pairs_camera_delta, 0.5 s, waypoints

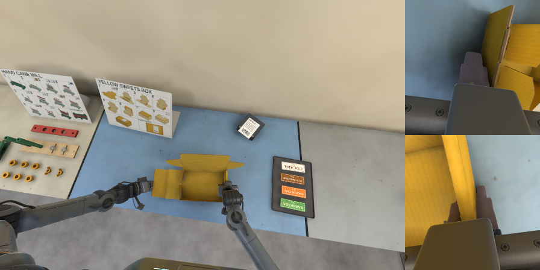R 124 275 881, 1 4 100, 100 5 -2, 14. L -235 256 883, 65 -4 76, 74 -22 -64, 0. Base. Camera 945, 0 -36 -93

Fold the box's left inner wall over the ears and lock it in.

R: position x=+0 y=+2 z=+4 rotation rx=+0.9 ry=+0.3 rz=+0.4 grip=-5 | L: position x=+25 y=-8 z=-20 rotation rx=+1.3 ry=-20.1 rz=+7.6 grip=+1 | base forward=+0 left=+0 turn_left=+0.0
